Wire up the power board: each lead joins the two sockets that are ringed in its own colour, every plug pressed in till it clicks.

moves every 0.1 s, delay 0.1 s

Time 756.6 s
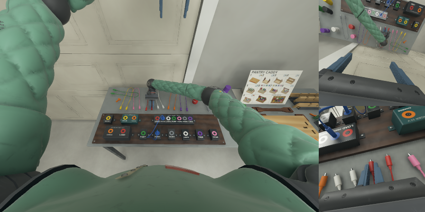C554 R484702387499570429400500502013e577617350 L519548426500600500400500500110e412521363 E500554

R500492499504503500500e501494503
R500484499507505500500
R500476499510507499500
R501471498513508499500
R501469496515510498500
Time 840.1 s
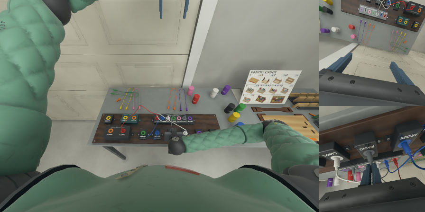C554 R523683330500570572400499501005e646630304 L518549428500600500400500500110e412521365 E500554

hold
hold
hold
R500505496
R500498496
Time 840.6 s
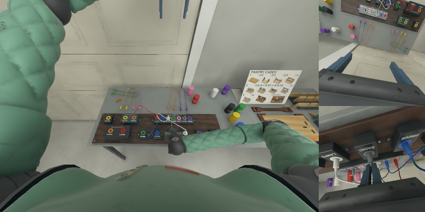C554 R523683330500570571400499501005e646630304 L518549428500600500400500500110e412521364 E500554

R499497497
R499496497
hold
R499497496
hold
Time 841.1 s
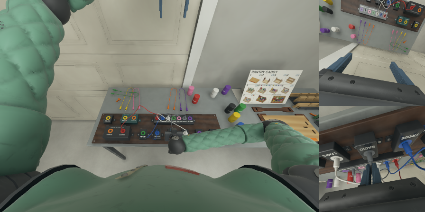C554 R523683329500572570400500501005e646630303 L518548427500600500400500500110e412521363 E500554

R499497496
R499496496
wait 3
R499500496
R499502496e500497503
hold
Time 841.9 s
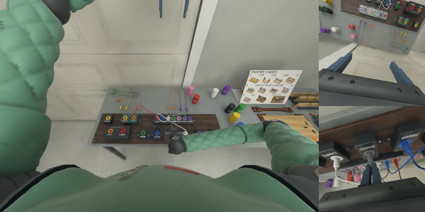C554 R523683329500571570400500501004e646629303 L518548427500600500400500500110e412521363 E500554

hold
hold
hold
R499499499500500500500
hold
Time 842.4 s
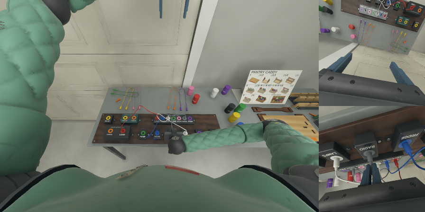C554 R523683330500571570400500501004e646629304 L518549427500600500400500500110e412521364 E500554

hold
hold
R499499499
hold
hold
hold
R499499499500500500523
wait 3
